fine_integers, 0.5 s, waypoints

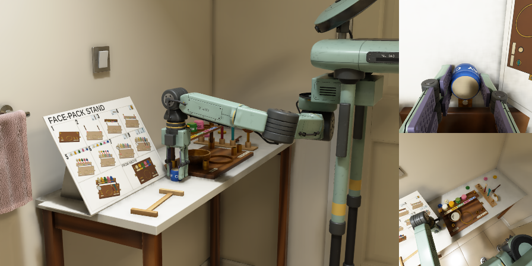R 601 345 830, 0 0 -100, 100 -2 0, 38. Base. Camera -208 1742 1324, 45 -87 -22, -89 -46 0
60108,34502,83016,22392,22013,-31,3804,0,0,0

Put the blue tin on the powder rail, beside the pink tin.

55936,28246,88612,22403,22017,-21,2844,-9,20,-1
